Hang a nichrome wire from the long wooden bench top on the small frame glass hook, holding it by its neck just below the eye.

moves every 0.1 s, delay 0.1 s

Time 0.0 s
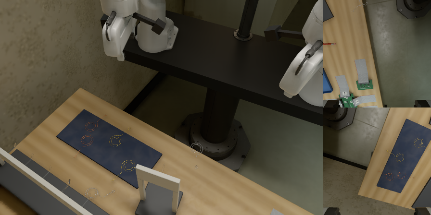C552 R474632405503600495479496402080e498557523 L571615357495600500567504574080e650557450

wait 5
L495502500498505502460
L489505500495510504460
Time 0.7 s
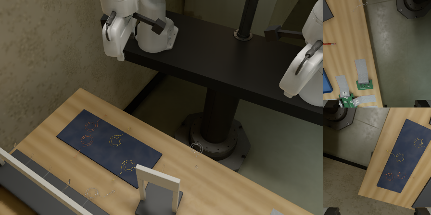C552 R474632405503600495479496402080e498557523 L571615357494600499568504573069e650557450

L486509500492515505460
L486511500490520506472
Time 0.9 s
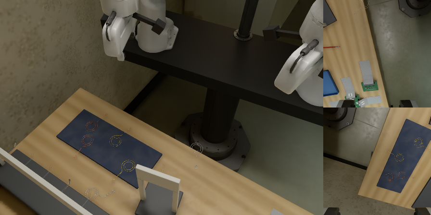C552 R474632405503600495479496402080e498557523 L568616357491599496574510566040e651557451

L486513500488525506500
L485515501486528505500
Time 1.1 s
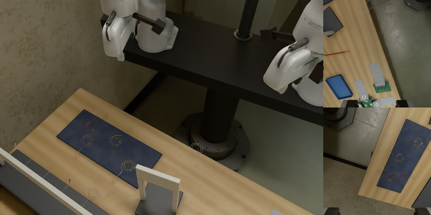C552 R474632405503600495479496402080e498557523 L564619357485598490584518551040e652557452

L485516501485529504500
L485516501485529502500
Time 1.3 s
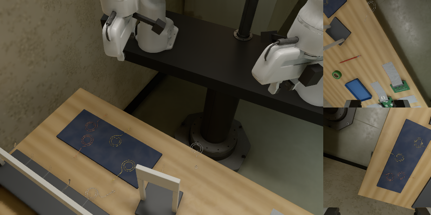C552 R474632405503600495479496402080e498557523 L561622357479596483592525529013e654557452

L486517501486528500500
L486517501486528499500
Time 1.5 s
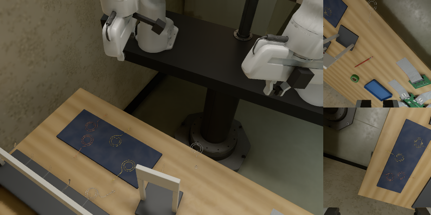C552 R474632405503600495479496402080e498557523 L558626358473594478596528504012e654557451

L486517501486529498500
L487518501486528496500
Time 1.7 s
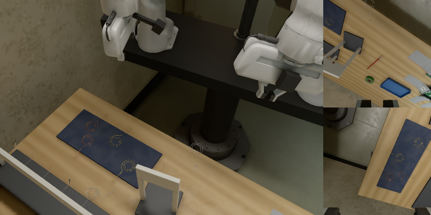C552 R474632405503600495479496402080e498557523 L555630358469592474594526480012e653557449

L487518501486528495500
L487517501487528494500
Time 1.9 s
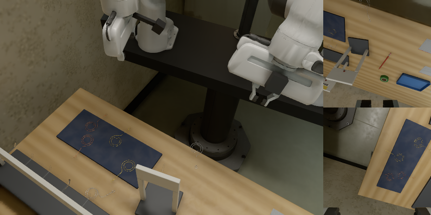C552 R474632405503600495479496402080e498557523 L552634358467590472588519457012e652557447

L488519501488527493500
L488519501488527493500
